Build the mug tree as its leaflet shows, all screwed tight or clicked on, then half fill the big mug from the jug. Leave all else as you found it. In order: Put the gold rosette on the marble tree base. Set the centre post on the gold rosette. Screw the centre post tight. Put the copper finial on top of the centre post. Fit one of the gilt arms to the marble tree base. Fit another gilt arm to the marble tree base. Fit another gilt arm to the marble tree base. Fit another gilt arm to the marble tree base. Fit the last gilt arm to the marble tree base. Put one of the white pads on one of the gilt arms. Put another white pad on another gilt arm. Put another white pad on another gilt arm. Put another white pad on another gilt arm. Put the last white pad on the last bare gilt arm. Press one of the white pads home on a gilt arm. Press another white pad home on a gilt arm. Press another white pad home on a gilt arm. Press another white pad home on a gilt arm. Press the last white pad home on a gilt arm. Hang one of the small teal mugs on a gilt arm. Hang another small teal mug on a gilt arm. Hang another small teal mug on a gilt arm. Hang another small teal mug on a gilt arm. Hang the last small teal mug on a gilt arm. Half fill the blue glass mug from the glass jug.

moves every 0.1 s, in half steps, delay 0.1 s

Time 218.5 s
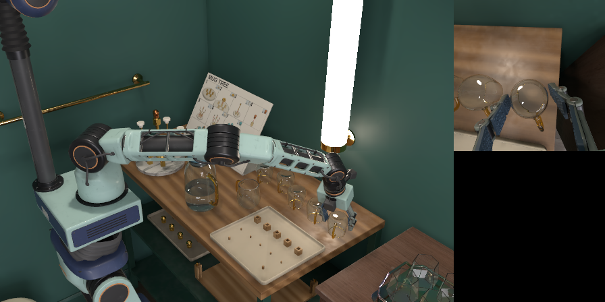C530 R588756583520593532585500447067e497658536

R502500501
hold
hold
R500500500500500500492
hold
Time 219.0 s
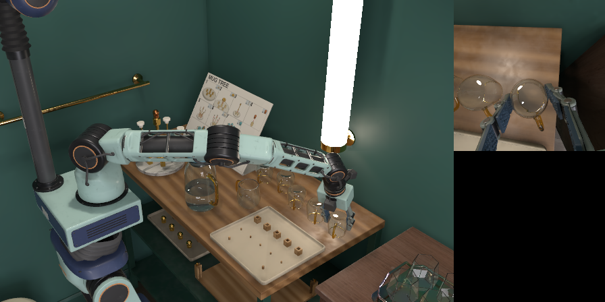C530 R588756583520593532585500447066e497658536

hold
hold
hold
R500488500
R500472500
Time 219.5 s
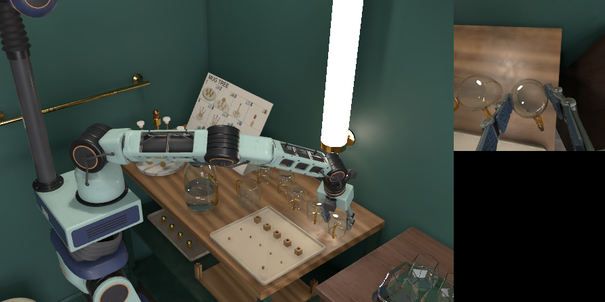C530 R588756583520593532585500447065e496657536

R496444502
R491422506
R482404511499496502500
R468402519499494502500
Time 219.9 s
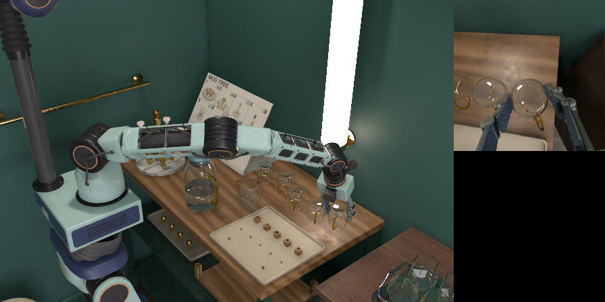C530 R588745583521593532585500447065e495649535

R454406525499494502500e469422485
R439412535499492502500
R425420544500488503500
R412428554500486503500
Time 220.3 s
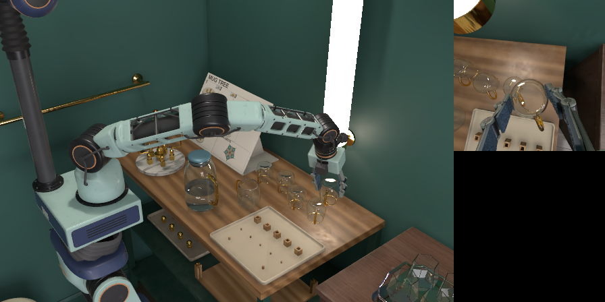C530 R576722590519593532587499452065e486628532

R403438557499486502500
R396446562500486503500
R393456563500484503500
R392464564500484503500e456448505
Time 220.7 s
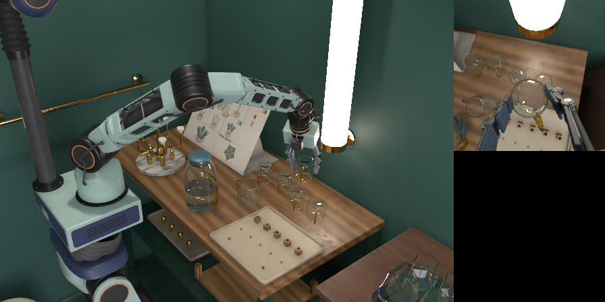C530 R555709603515593533592499461065e475611533

R388468566500484503500e457454508
R388470566502484501500e458454513
R388472566502484501500e458458516
R390476568500484503500
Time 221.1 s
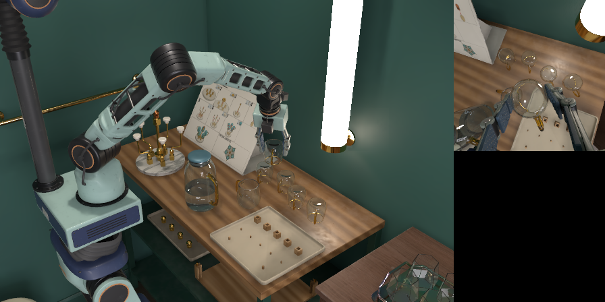C530 R530702617511593535596499472065e465600536

R389480569500482503500
R390482568502482501500
R385484567502484501500
R385486567502484501500
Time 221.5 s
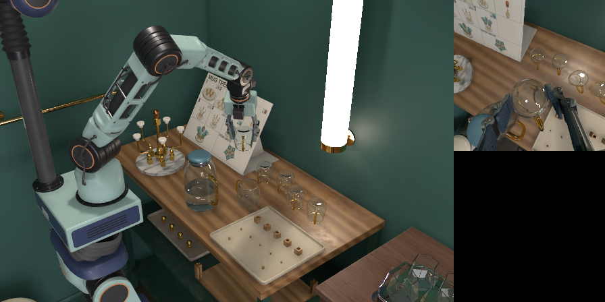C530 R509699629506593536598500482065e458595540

R388492566502484501500
R390494568503484502500
R388496566503484502500e486488532
R385500567502484501500e487490538
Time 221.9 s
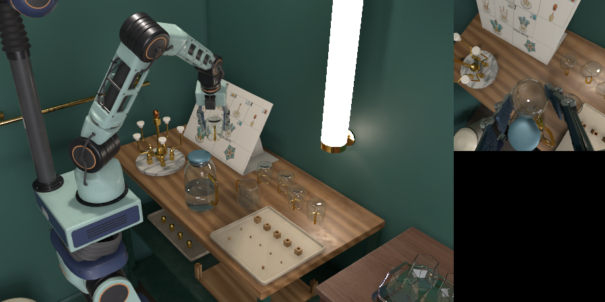C530 R481696646501593538600500495065e450588550

R388504566503484500500
R391506566503484500500
R391510566504484501500
R393518563503484502500
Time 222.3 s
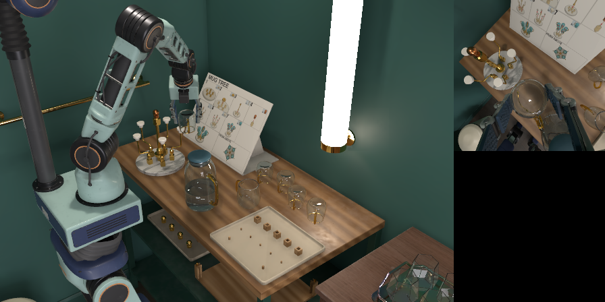C530 R456697660497592539600500507065e446587561

R411526553502486501500
R428532543503490500500
R452538527503494500500
R476538512
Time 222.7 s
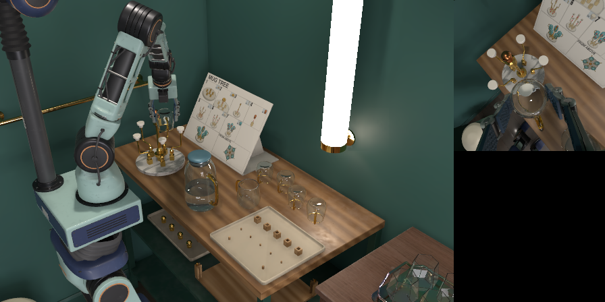C530 R438704671493592540599500516065e445588573

R495528504
R502516501
R501506498
hold
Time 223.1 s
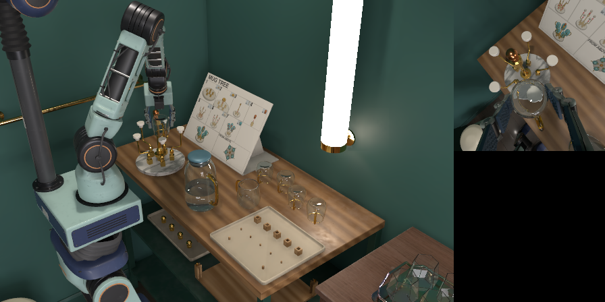C530 R436709672493591540599500517065e446590576

R500500500
R500500500
R500502500
R502510501502498501500
R500524503503498502500
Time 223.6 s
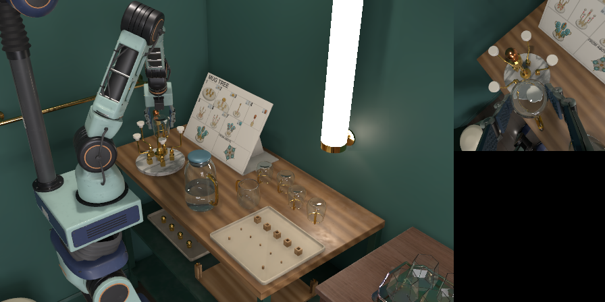C530 R436710672493591540599500517065e447590577

R500546503
R500562503502500501500
R499568502502500501500
R499564502
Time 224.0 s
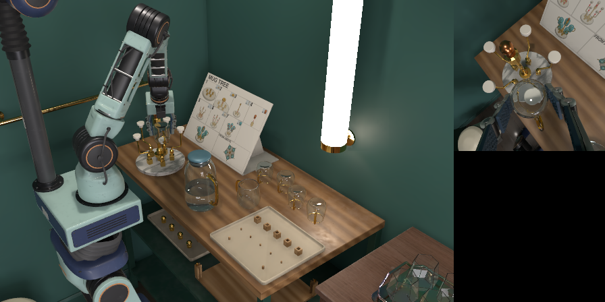C530 R436721673491590542598501518065e449594585

R500550500
R500534500
R500520500
R500512500
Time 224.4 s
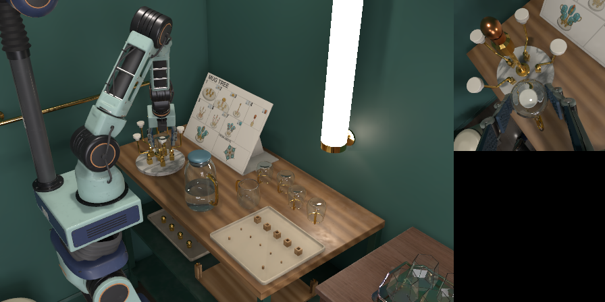C530 R436731673491590542598502518065e448597592

R500506500
hold
hold
R500502500500500500520
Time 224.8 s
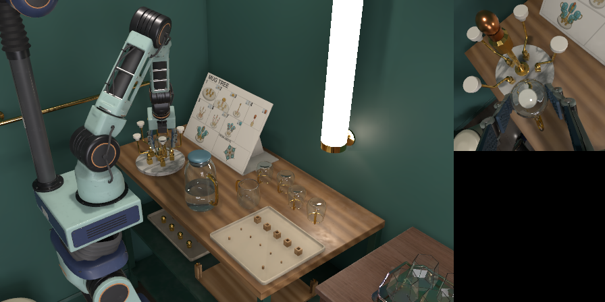C530 R436732673491590542598501518065e448597593

hold
hold
hold
R500500500
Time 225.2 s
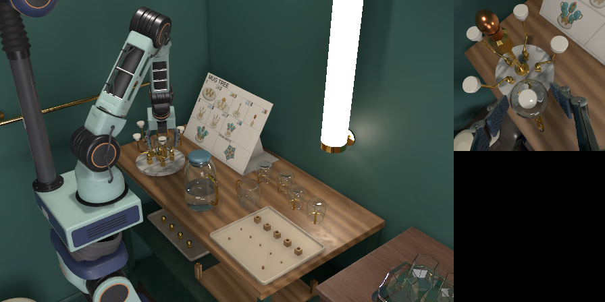C530 R436732673491590542598501518086e448597593

hold
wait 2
R500488500
R500472500
R500448500
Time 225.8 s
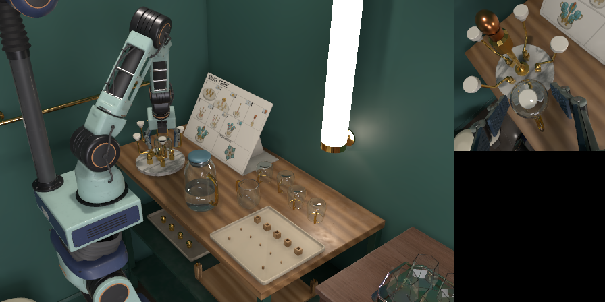C530 R436731673491590542598501518086e448597592

R506432499
R526432489497498498500
R551444478491494496500
R582458467488492493500e541506441
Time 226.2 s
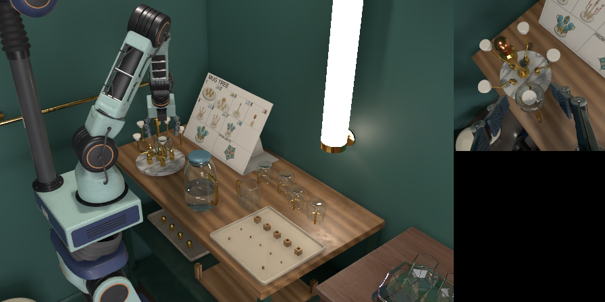C530 R438718672492591541598500518086e449593581

R608470456484490491500
R621482451483488490500
R623492449482488491500
R625500446480488490500
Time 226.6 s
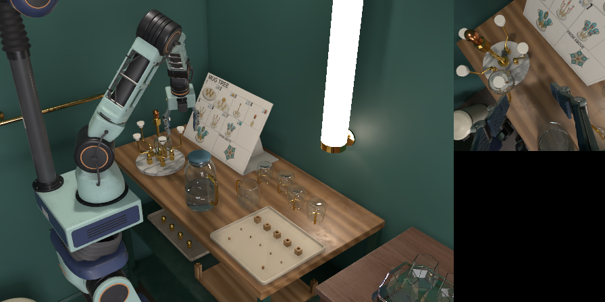C530 R463711662496596529596496527086e460596568

R624504448481490488500
R625510449481490488500
R623514449482488491500
R623520449482488491500e544542501
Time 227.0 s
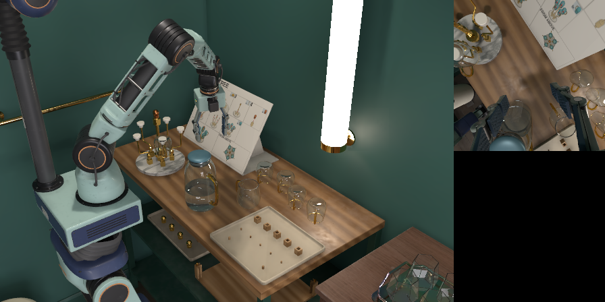C530 R487711652501599517594493534086e466600566

R624526448480488490500e544544505
R621532448480490490500e543548512
R621536451480490490500
R619540451482488491500
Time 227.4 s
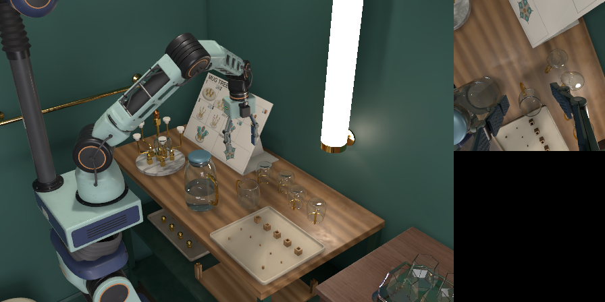C530 R517718639506600501589494544086e478613568

R617544453482488491500
R615550453480490493500
R611554455480490493500
R597558463485490494500
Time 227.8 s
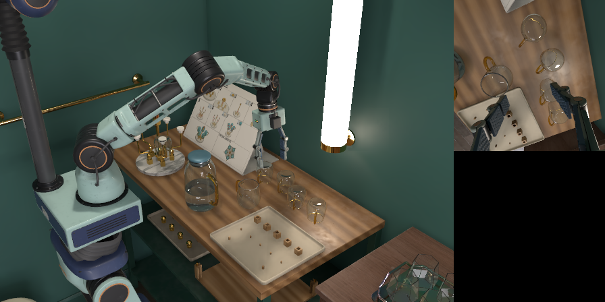C530 R540726629510599488586498551086e485624572

R580558470488492493500
R554552481492494494500
R530542493496496495500
R514530498498498496500
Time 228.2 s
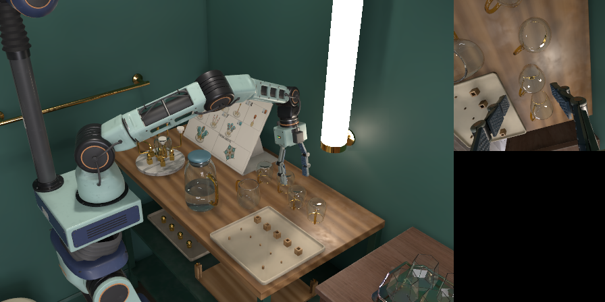C530 R558739622513597479582501557086e491641578

R504520501
Re504506495
hold
R500500500
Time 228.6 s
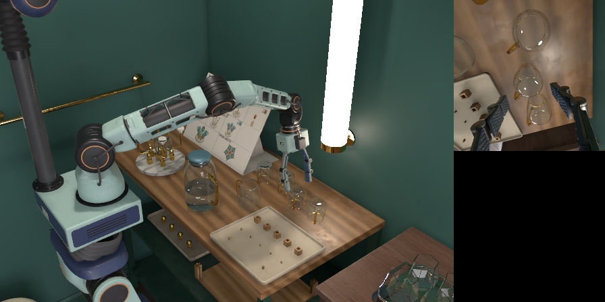C530 R559743622514597479582500557086e491642579

hold
R499502502
R499510502
R500522503
